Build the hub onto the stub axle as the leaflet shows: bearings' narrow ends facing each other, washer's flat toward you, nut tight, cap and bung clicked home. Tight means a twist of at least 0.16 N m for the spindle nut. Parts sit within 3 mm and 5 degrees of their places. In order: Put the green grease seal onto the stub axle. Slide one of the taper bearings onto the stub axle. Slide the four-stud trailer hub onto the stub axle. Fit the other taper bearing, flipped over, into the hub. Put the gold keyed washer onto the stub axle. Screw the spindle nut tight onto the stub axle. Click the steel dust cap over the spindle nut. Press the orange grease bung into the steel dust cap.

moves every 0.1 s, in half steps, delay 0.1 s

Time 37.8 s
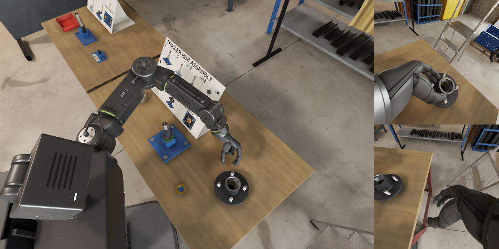C557 R550697258446576536584547526032t513518605i520561606m505563605r492534555l482533550e499636187 L528692331486562422413455479038t512485605i520434606m505435605r492466556l482467550e452646403

R485542595489560554500t500503499i500497499m500497499 L471558533487436551500t500496500m500505500e485498507
R483542594489560554500t501510498i500494499m500494499r500500498l500500498 L471558533488436552500t500501500i500502500m500501500e489504506
R485540594488560552500t500501500i500499500m500499500r500500501l500499500e545520586 L472560530488438552500t500494499i500502499m500503499r500500499e494504506
R482542592488560552500i500502501r500500501e542532583 L472562528488438552500t500499500i500501500m500501500r501500500e499506503
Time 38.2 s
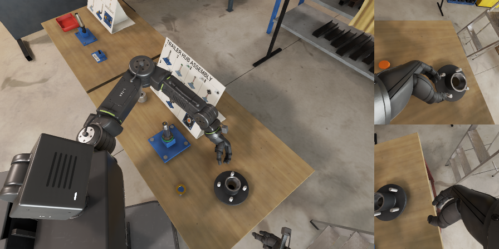C557 R548703272440562549572570499022t513523603i520557605m505558605r492534554l482533549e505636197 L525701336498554416438433459031t513483604i520439605m505439605r491466555l482467550e449645404

R483544588488558552500r500500501l500500501e537538580 L473560526489440550500t500495500i500503500m500503500e502506499
R483546582489556550500i500502500e532542576 L475556521489442548500t501492498i500505499m500504499r500500498l501500498e506508498
R487550563491548543500t500499500e524550559 L482552515490448541500t500501500i501500500m501500500r499500500l501500500
R492552539493542536500l501500500e515550539 L488546508490456535500i500498500m500499500
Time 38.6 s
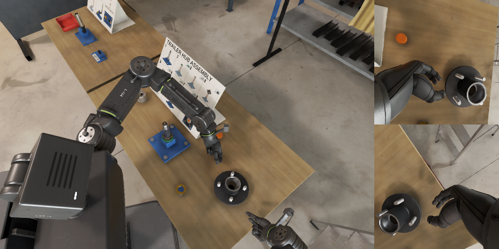C557 R546710288442548565543587474027t513520604i520559606m505559605r492534556l482533550e511641210 L521711340513549414477417449021t513476603i520443605m505443604r492466554l482467549e449647405

R495542516494530527500e510544524 L494532502496470525500i500497501r500500501l500500501
R497526503e504526511
L497506499500494506500
L497500499
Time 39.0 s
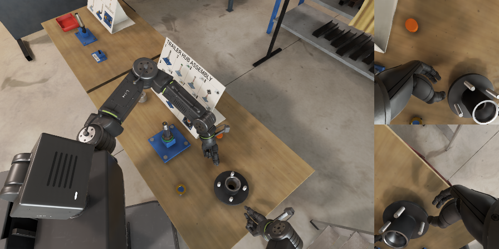C557 R545717291446542573525591466027t513519604i520559605m505559605r492534556l482533550e514649215 L521716341520549415497414450028t513481604i520440606m505441605r492466555l482467550e451648404

hold
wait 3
R499498496 L499498496
hold
hold
